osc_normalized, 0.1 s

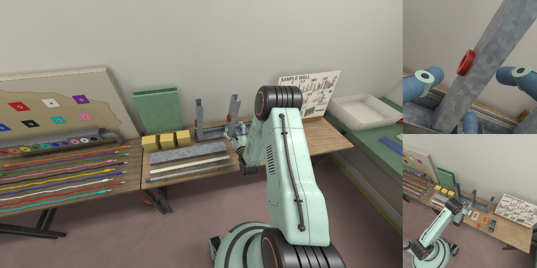R 550 -103 152, 100 -6 1, -6 -100 0, 62, tips 0 -39 147, 34 20 146, -34 20 146. Base. Head -12 50. Camera 45 194 759, 63 -13 -77, -21 -98 0

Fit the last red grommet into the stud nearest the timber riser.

[-0.018, -0.025, -0.009, 0.066, 0.043, -0.070, 0.12, 0.000, 0.000, 0.000, 0.000, 0.000, 0.000, 0.000, 0.000, 0.000, 0.000, 0.000, 0.000, 0.000, 0.000]
